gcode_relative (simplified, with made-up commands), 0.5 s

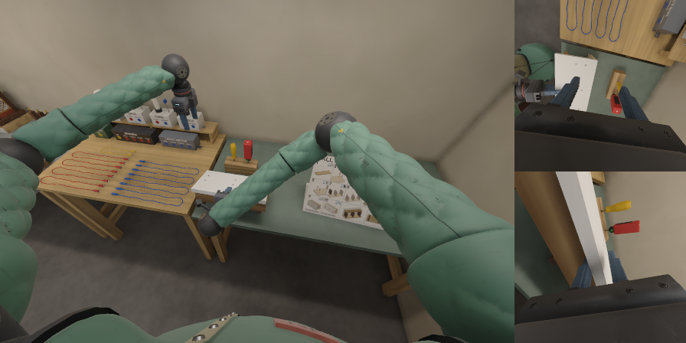R 645 168 169, 92 -12 -38, 37 -5 93, 29. L 828 335 411, 0 0 -100, 99 -12 0, 72. Base. Camera 146 12 869, 67 4 -74, 7 -100 0

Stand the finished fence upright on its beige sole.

T1 G91 G1 X0.1 Y-0.4 Z-0.8 A0.1 B-0.1 C0.0 S0.6
T2 G91 G1 X-0.1 Y-0.2 Z0.1
